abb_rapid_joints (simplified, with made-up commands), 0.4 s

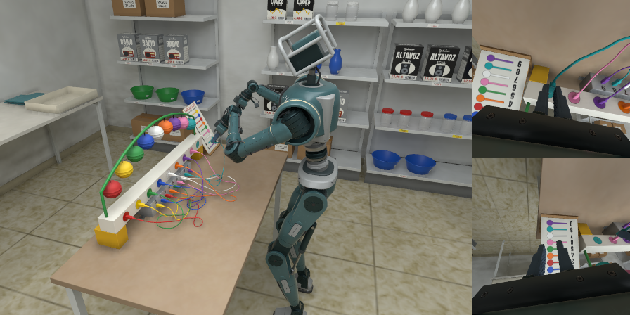R joints 20 51 -5 111 60 -84 0, 500 -343 203, 52 21 -83, -38 93 0, 22. L joints 54 -5 -66 83 16 -94 65, 521 -93 149, 57 -3 -82, 4 100 -1, 11. Torso joints 461. Base. Camera -105 1431 890, 28 -84 -46, -95 -31 -1
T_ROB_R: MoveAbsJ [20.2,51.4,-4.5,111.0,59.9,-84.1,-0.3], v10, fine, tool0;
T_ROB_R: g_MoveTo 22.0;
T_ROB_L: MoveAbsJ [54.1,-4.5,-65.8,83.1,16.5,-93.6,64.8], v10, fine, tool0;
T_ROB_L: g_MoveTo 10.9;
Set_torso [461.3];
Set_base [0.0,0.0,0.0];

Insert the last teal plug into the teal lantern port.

T_ROB_R: MoveAbsJ [20.2,51.4,-4.5,111.0,59.9,-84.1,-0.4], v10, fine, tool0;
T_ROB_L: MoveAbsJ [55.8,-8.3,-64.6,67.6,15.3,-84.3,63.3], v200, fine, tool0;
T_ROB_L: g_MoveTo 0.0;
Set_base [0.3,0.0,0.0];
